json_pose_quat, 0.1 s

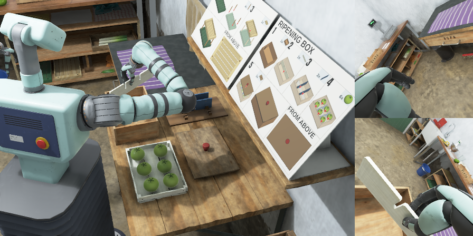R 466 -160 210, 2 -9 -100, 38 92 -7, 1, tips 15 33 103, 19 47 102, 4 47 102. L 396 364 257, 0 -1 -100, -100 -9 0, 81, tips 12 8 104, 18 -87 105, 3 -87 106. Base. Camera -846 -709 1149, 75 19 -63, 24 -97 0
{"right": {"position": [0.466, -0.160, 0.210], "rotation": [0.016, 0.192, 0.980, -0.041], "gripper": 0.001, "thumb": [0.015, 0.033, 0.103], "index": [0.019, 0.047, 0.102], "middle": [0.004, 0.047, 0.102]}, "left": {"position": [0.396, 0.364, 0.257], "rotation": [0.001, 0.740, -0.673, 0.005], "gripper": 0.081, "thumb": [0.012, 0.008, 0.104], "index": [0.018, -0.087, 0.105], "middle": [0.003, -0.087, 0.106]}, "base": [0.000, 0.000, 0.000]}

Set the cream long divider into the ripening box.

{"right": {"position": [0.458, -0.162, 0.200], "rotation": [0.026, 0.089, 0.995, -0.041], "gripper": 0.000, "thumb": [0.015, 0.046, 0.098], "index": [0.018, 0.040, 0.099], "middle": [0.004, 0.042, 0.099]}, "left": {"index": [0.017, -0.087, 0.105], "middle": [0.003, -0.087, 0.105]}}
